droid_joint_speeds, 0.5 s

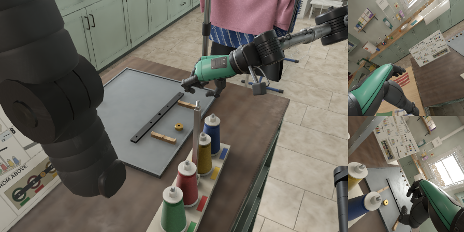R joints 38 42 -60 120 5 -75 42, 485 -114 160, 32 -25 -91, 91 33 23, 15, tips 17 26 106, 18 68 108, 6 44 74, -10 40 66, -22 39 59. L joints 85 65 -20 79 66 -115 -2, 416 502 564, 1 1 -100, -100 0 -1, 96, tips 15 12 123, 21 -106 124, 4 -106 125, -13 -107 122, -28 -104 102. Torso joints 413. Base. Camera 316 548 621, 27 -74 -62, -94 -34 -1

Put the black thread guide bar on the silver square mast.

[0.09, -0.29, 0.15, -0.87, 0.29, 0.26, 0.19, 0.84, 0.000, 0.000, 0.000, 0.000, 0.000, 0.000, 0.000, 0.000, 0.000, 0.000, 0.000, 0.000, 0.000, 0.000, 0.000, 0.00, 0.00, 0.00, 0.00, 0.00, 0.00, 0.00, 0.00, 0.000, 0.000, 0.000, 0.000, 0.000, 0.000, 0.000, 0.000, 0.000, 0.000, 0.000, 0.000, 0.000, 0.000, 0.000, -0.001, 0.000, 0.000, 0.000]
